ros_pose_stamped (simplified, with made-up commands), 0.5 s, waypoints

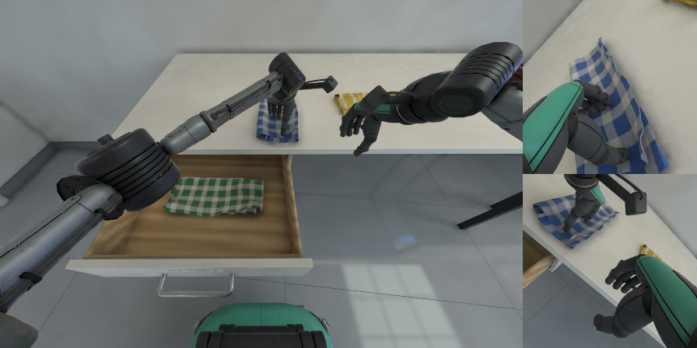R 533 -221 866, 5 0 -100, 99 14 5, 50, tips 15 14 124, 21 79 125, 4 79 125, -13 79 122, -28 82 109. L 699 -72 796, 0 1 -100, -100 4 0, 70, tips 15 -4 124, 21 -89 126, 4 -89 125, -12 -90 122, -28 -91 108. Base. Head 0 35. Camera 210 0 1151, 61 0 -79, 0 -100 0
right_pose: {position: {x: 0.5326, y: -0.2208, z: 0.8656}, orientation: {x: 0.655, y: 0.755, z: 0.017, w: 0.019}}
right_gripper: {position: 0.0497}
right_thumb: {thumb_x: 0.0149, thumb_y: 0.0143, thumb_z: 0.1242}
right_index: {index_x: 0.0214, index_y: 0.0788, index_z: 0.1249}
right_middle: {middle_x: 0.0040, middle_y: 0.0791, middle_z: 0.1250}
right_ring: {ring_x: -0.0126, ring_y: 0.0794, ring_z: 0.1219}
right_little: {little_x: -0.0276, little_y: 0.0817, little_z: 0.1094}
left_pose: {position: {x: 0.6994, y: -0.0722, z: 0.7964}, orientation: {x: -0.693, y: 0.721, z: 0.002, w: 0.001}}
left_gripper: {position: 0.0698}
left_thumb: {thumb_x: 0.0147, thumb_y: -0.0041, thumb_z: 0.1245}
left_index: {index_x: 0.0208, index_y: -0.0889, index_z: 0.1257}
left_middle: {middle_x: 0.0040, middle_y: -0.0889, middle_z: 0.1251}
left_ring: {ring_x: -0.0122, ring_y: -0.0896, ring_z: 0.1217}
left_little: {little_x: -0.0277, little_y: -0.0914, little_z: 0.1084}
base: {forward: 0.0000, left: 0.0000, turn_left: 0.000}
head: {pan: -0.001, tilt: 0.618}

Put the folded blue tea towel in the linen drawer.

right_pose: {position: {x: 0.5333, y: -0.2199, z: 0.8655}, orientation: {x: 0.655, y: 0.755, z: 0.017, w: 0.019}}
right_gripper: {position: 0.0498}
right_thumb: {thumb_x: 0.0150, thumb_y: 0.0141, thumb_z: 0.1242}
right_index: {index_x: 0.0214, index_y: 0.0789, index_z: 0.1249}
right_middle: {middle_x: 0.0041, middle_y: 0.0792, middle_z: 0.1250}
right_ring: {ring_x: -0.0126, ring_y: 0.0796, ring_z: 0.1219}
right_little: {little_x: -0.0276, little_y: 0.0819, little_z: 0.1094}
left_pose: {position: {x: 0.6994, y: -0.0702, z: 0.7924}, orientation: {x: -0.693, y: 0.721, z: 0.003, w: 0.001}}
left_thumb: {thumb_x: 0.0158, thumb_y: -0.0041, thumb_z: 0.1245}
left_index: {index_x: 0.0207, index_y: -0.0893, index_z: 0.1257}
left_middle: {middle_x: 0.0041, middle_y: -0.0890, middle_z: 0.1252}
left_ring: {ring_x: -0.0120, ring_y: -0.0888, ring_z: 0.1217}
left_little: {little_x: -0.0276, little_y: -0.0915, little_z: 0.1082}
head: {pan: -0.001, tilt: 0.621}
